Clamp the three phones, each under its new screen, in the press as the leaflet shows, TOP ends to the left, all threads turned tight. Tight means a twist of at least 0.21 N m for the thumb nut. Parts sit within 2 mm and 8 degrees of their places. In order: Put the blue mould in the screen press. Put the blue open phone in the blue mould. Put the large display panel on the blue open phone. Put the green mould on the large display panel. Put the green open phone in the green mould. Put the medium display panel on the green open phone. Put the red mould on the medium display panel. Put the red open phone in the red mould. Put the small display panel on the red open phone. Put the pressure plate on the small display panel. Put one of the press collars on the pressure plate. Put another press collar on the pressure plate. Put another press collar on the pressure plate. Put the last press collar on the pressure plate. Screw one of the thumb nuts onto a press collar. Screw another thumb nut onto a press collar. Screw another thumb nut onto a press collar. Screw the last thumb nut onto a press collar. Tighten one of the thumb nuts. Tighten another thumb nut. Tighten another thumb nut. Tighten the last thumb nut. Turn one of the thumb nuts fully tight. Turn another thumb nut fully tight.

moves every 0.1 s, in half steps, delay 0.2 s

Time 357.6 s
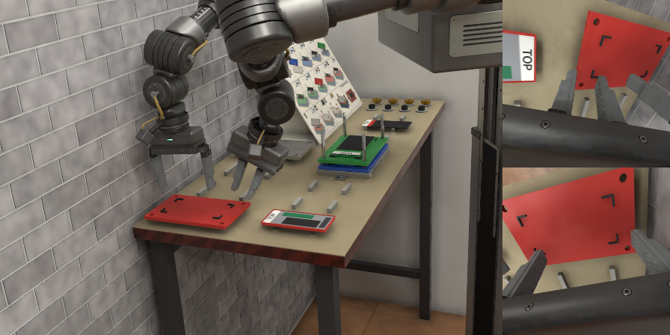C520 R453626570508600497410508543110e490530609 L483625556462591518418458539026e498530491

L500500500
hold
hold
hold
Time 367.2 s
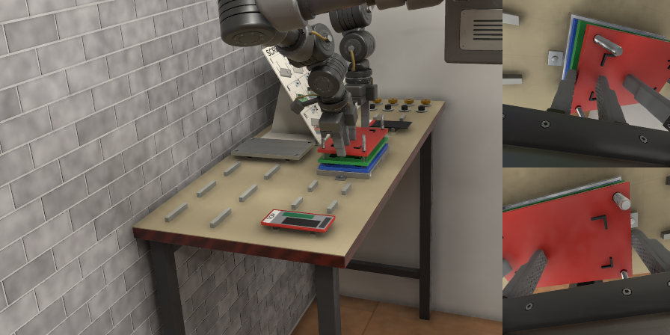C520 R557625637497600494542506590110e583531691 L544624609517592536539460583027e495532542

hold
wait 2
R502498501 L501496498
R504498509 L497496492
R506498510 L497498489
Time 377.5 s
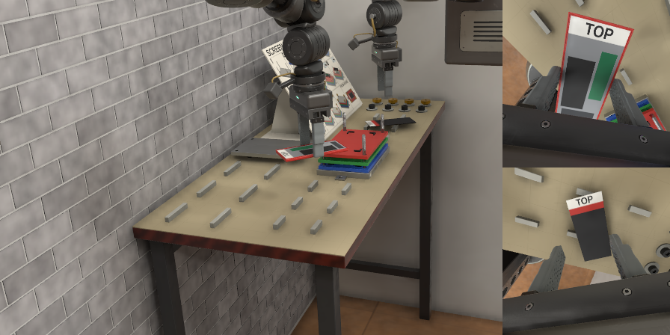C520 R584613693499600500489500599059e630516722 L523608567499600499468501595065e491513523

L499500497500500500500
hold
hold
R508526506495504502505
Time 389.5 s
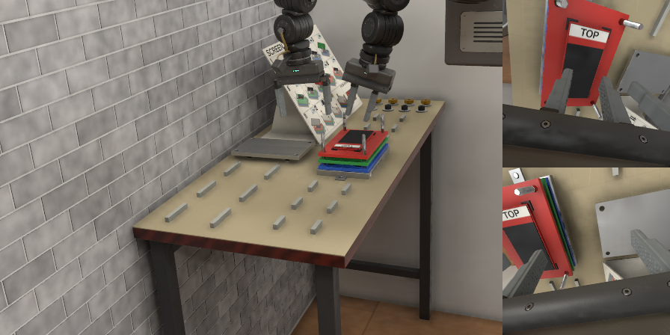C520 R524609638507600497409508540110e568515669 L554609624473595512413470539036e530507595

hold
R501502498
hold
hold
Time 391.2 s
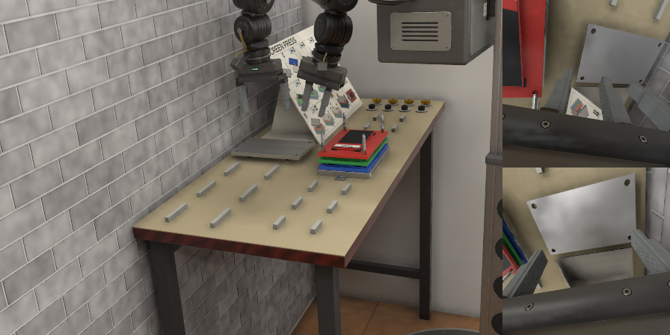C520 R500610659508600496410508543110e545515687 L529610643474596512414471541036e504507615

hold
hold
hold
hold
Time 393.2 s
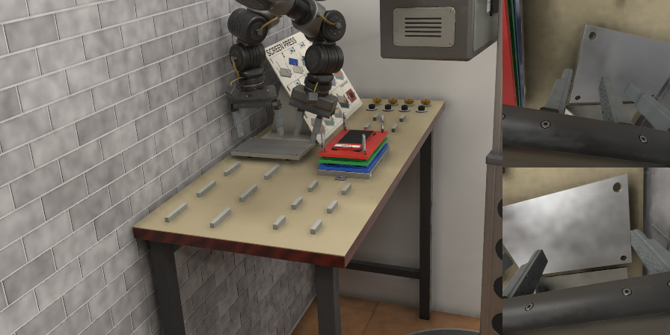C520 R495628662507600497410508543110e542529678 L523628647473595513414470541036e501525612

R498498499
hold
hold
hold
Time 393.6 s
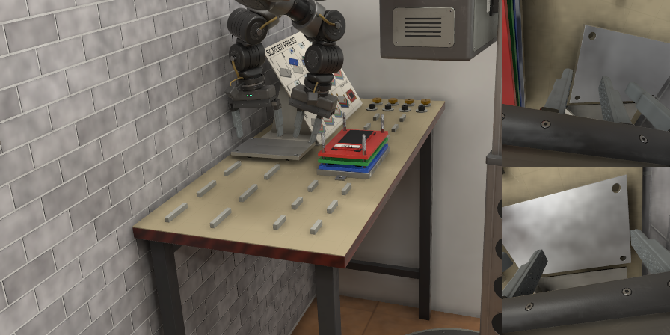C520 R494628662507600497410508543110e542529678 L523628647473595513414470541036e501525612

R496508500 L497506501
R490514502 L496514500502500501500e495524493
R491520500 L496520500e492534489
R496522500 L498522499e499536493
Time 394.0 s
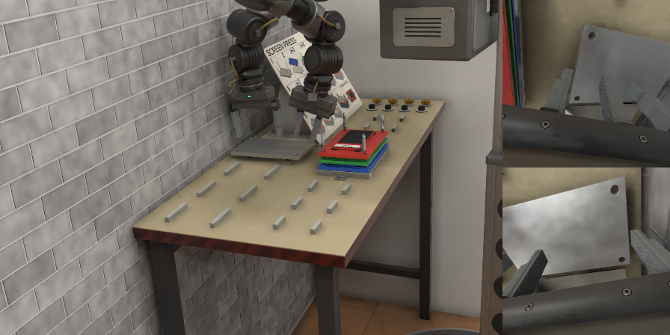C520 R494629662507600497410508543110e542529677 L522629647473595513414470541036e501525612

R498522499 L500522500
R502522501 L500520500
R505512498 L494512503
R509504496 L487506507
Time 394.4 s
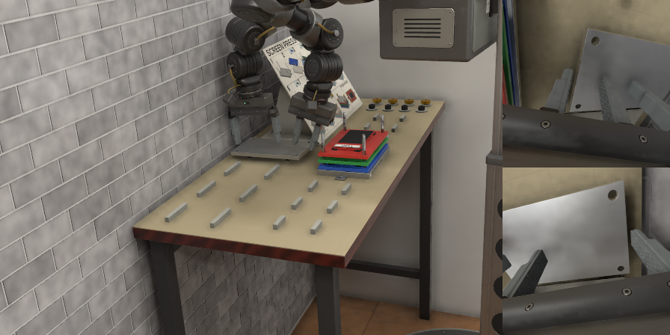C520 R493633662507600497410508543110e541533674 L522633647473595513414470541036e500531611

R513500493 L483500507
R513500493 L483500507
R513500493 L483498507
L483498507
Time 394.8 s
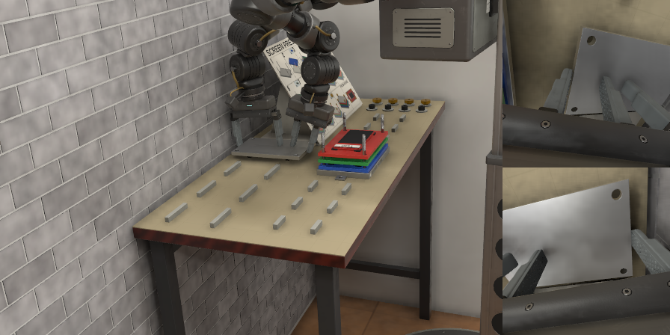C520 R494635662506600497410507543110e542534675 L521634648474596513414471541038e499532610

R512500490 L483498507502498505500
R512500490
hold
hold
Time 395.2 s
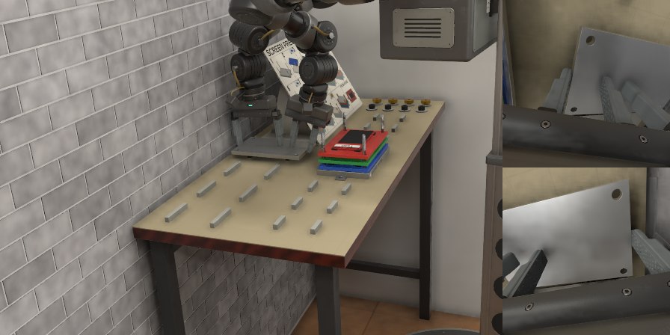C520 R494634662505600498410506543110e542533676 L520635648475596512413472542038e498532609

R516488490 L486482504
R520468488 L489462503
R523444487 L495438502
R529426484 L501422498
R535418480 L507414495e503426511
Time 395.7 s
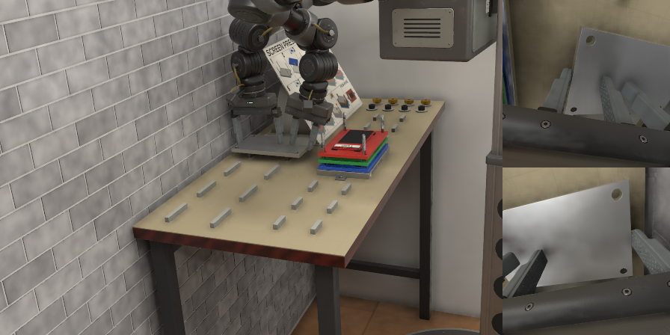C520 R494631662505600498410505543110e542531678 L521632648475596512413473542039e498530609

R542418477 L513414493
R541430478 L513424493e519416515
R538444479 L510438494e522430514
R529466484 L499462497
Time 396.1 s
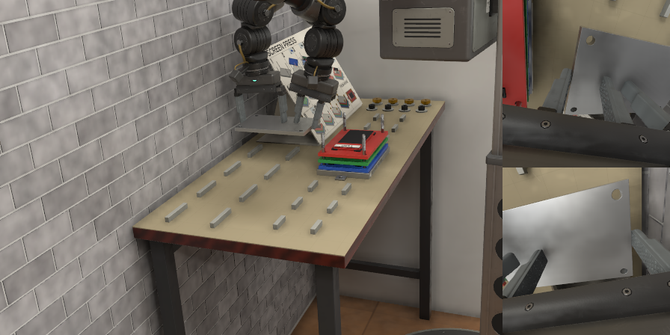C520 R498616660505600498410505543110e544519686 L525616646475596512413473541039e499518611

R520486488 L490482502503500506506
hold
hold
R514500491
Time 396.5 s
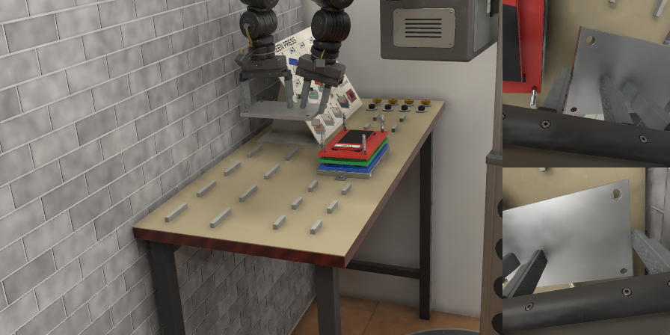C520 R502608658505600498410505543110e546514689 L529608644475596512413472542039e501509612

hold
hold
hold
hold
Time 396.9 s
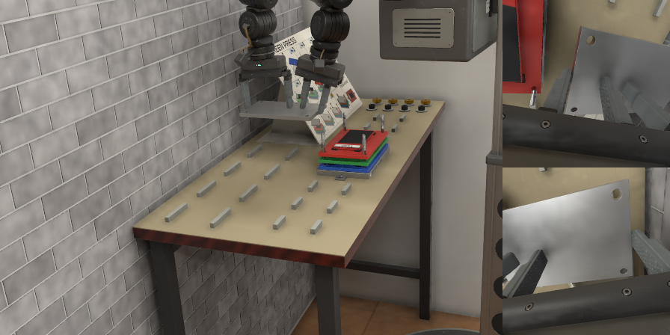C520 R502608658505600498410505543110e546513689 L528608644475596512413473542038e501509612

B498500500
B489500498
L486494504 B473500496
B458500494
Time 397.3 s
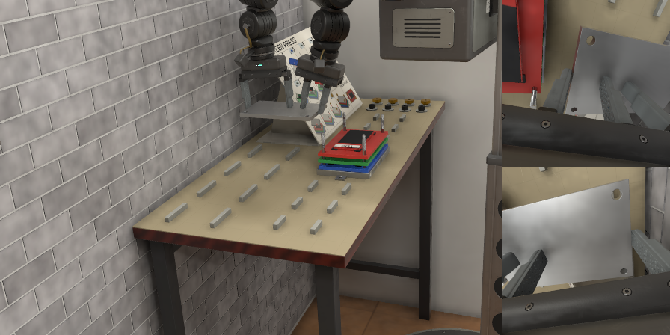C520 R502608658505600498410505544110e546513689 L529608644476596512413473542038e501509612

B449500493
B447500492
B450500492
B460500493
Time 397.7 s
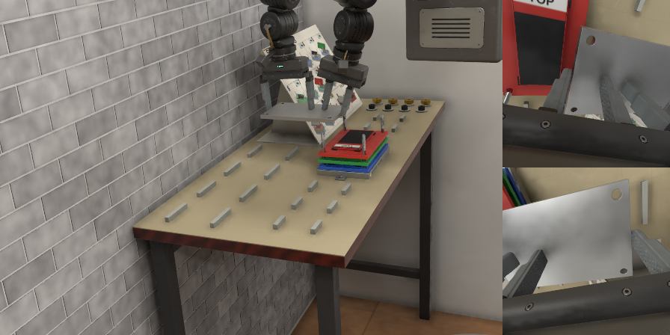C520 R519608650505600497411506545110e561513681 L545608635476596512414473543038e515509605

B475500496
hold
hold
hold
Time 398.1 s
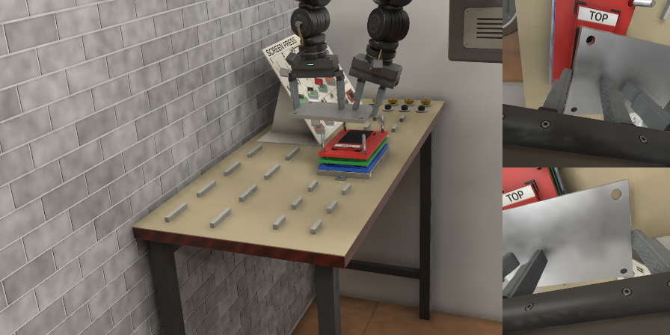C520 R533607643504600498412505547110e577513672 L559608627475596513415472545038e530509597

L486494506503498506500
hold
L486494504
hold
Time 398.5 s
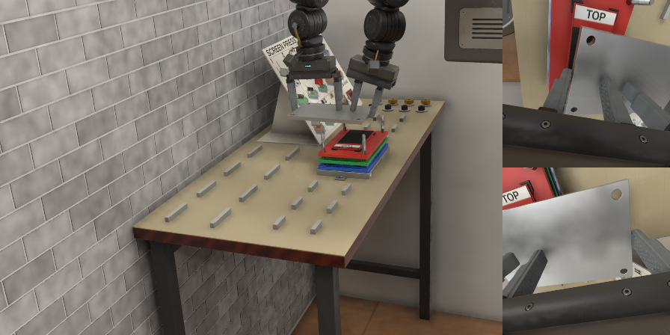C520 R532608643505600498412505547110e577514672 L558608628476596513415473544038e530509597

hold
hold
hold
R519500490497510496500 L486494497503510506500
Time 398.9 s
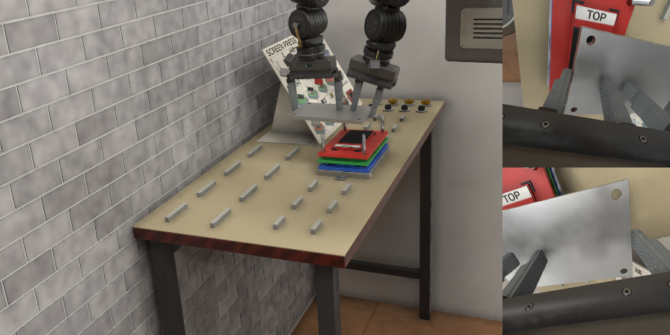C520 R532608643505600498412505546110e577513672 L558608628476596513415473544038e530509597

R523500490497522496500 L483496489503522506500
R527502492496530495500e508500515 L482496484503530506500
R528502490497534494500e509494514 L481496481503534506500
R529502488496534495500e511500517 L480496483505536507500
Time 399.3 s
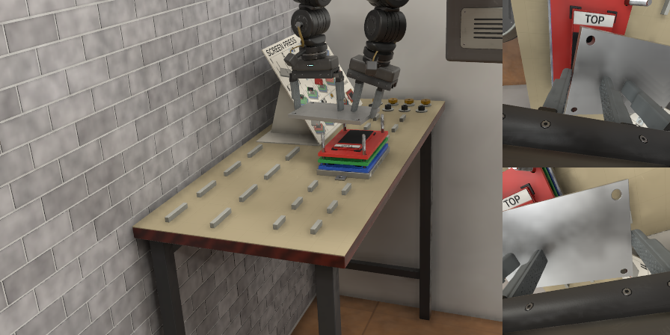C520 R534608643504600497417505556110e578514674 L558608626477596515420473553038e528509596

R530502486496534495500e512508520 L480496483506536505500
R530496486496536495500 L480492487506536505500
R531500485496536495500 L481496488504534505500
R530502482496536495500 L481496490504534505500
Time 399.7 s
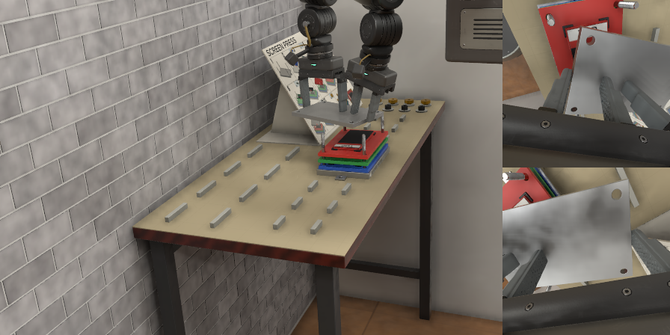C520 R537608644503600496434505575110e581514678 L556608620482596521437472572038e522508591

R528500481495534497500 L479494493506536505500
R528500481495534497500 L479496493507536504500
R527498478495536497500e510504516 L480496496507536504500
R527498478495536497500e509494509 L480494499507534504500
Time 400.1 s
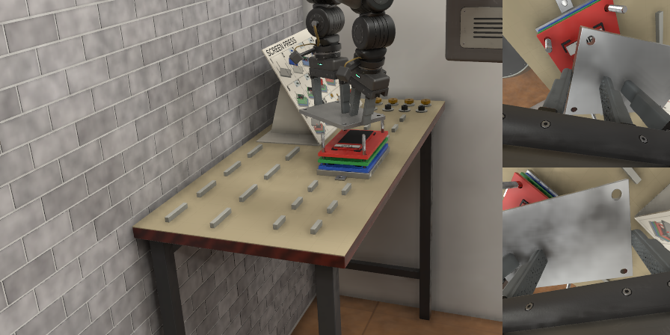C520 R542608643502600495456505590110e583516682 L554608616488596525458472586038e514509583

R526498477495534497500e507494508 L484494501507534504500
R526498475494534499500 L483494502506536501500
R525498475494534499500 L485496503506536501500e469504452
R523498474496536500500 L486494506508536502500
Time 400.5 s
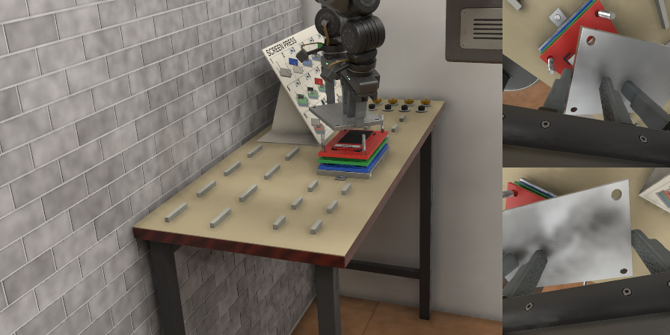C520 R547609643501600495481505598110e586515685 L551609613494596527481472594038e507510574

R523498474496536500500 L486494509508536502500
R524498472494534499500 L488494510507534499500
R521496473493534501500 L490494511507536499500
R519498472495536502500 L491494513507536499500
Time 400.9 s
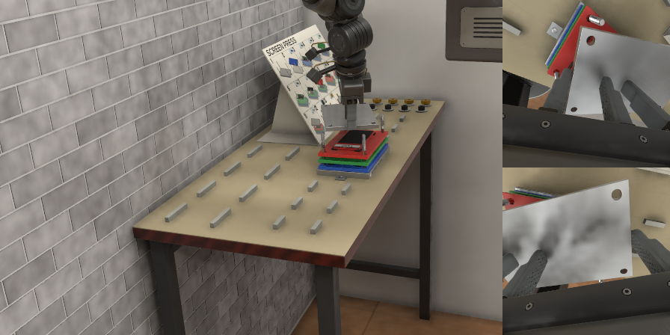C520 R551609641499600495508505600110e587517687 L548609611502596527507473596038e501511565

R519498472495536502500 L491494513507536499500
R515496472495532502500e498496499 L494494515507532499500
R512496473495528502500e495482497 L497494514508528497500
R505496478495516502500e496482495 L501492514508516497500
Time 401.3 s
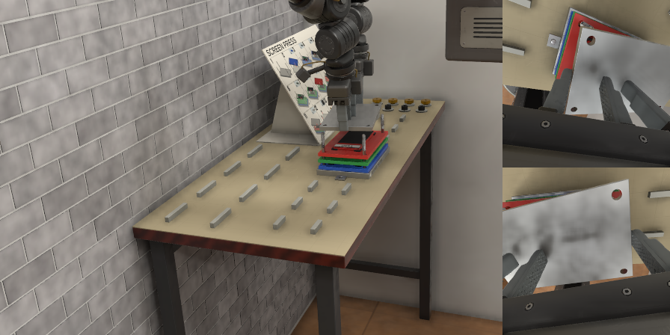C520 R556609638498600495533505594110e589519689 L545609610509596526531473591037e498512558

Re499494497
hold
L508494515505500498500
hold
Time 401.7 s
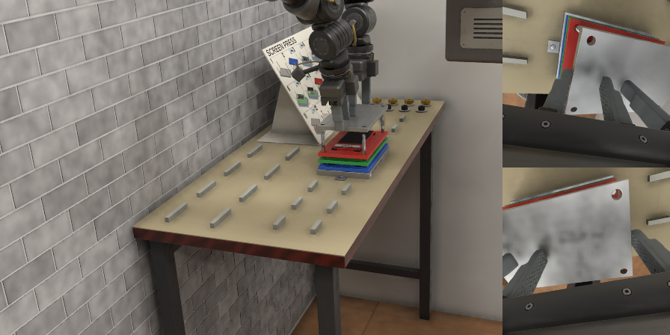C520 R558609637497600496542505591110e588516688 L544609610512596526540472587037e497513555

hold
R495500484 L509498514
R496504482495500504500 L510502512507500499500
R495508484 L510506512
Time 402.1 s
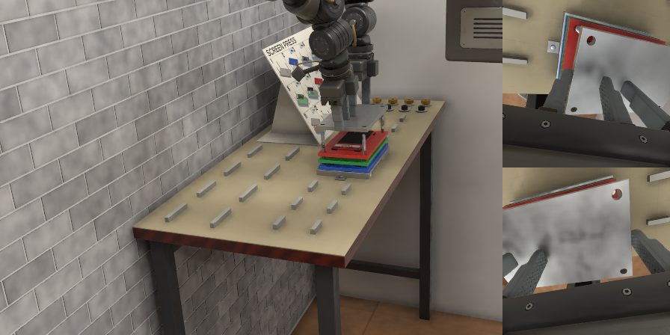C520 R558609637497600495542505591110e588516688 L544609610511596525540472587038e497513555

R495508484 L509506514
R494508486 L508506515
R492506485 L507504513
L509502514
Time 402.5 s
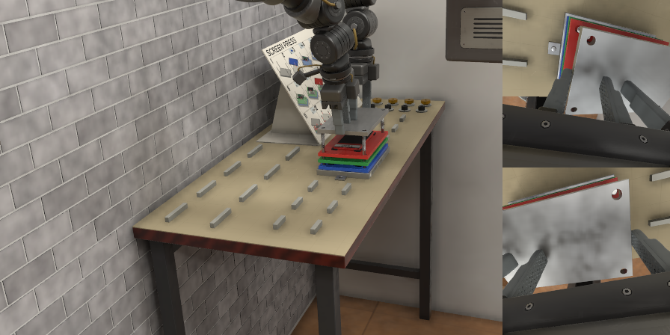C520 R558611637497600496542505590110e588518688 L544611610511596526541472587038e497514556

hold
R495502484
L509502514
hold
R493498483 L509498514
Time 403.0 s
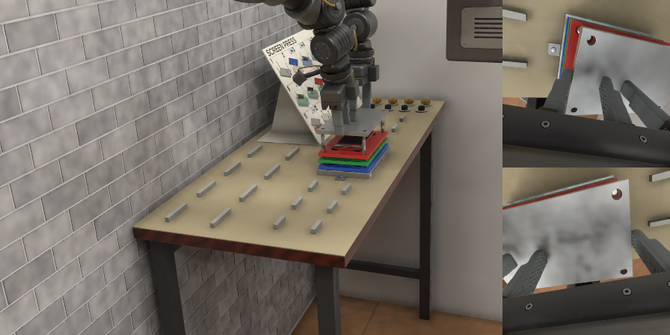C520 R558612637497600497543504590110e588519687 L544611610510596526541472587037e497515556

R493494483 L509494514
R494488486 L509488514
R494482486 L509480514e501486503
R495482484 L509480514
hold
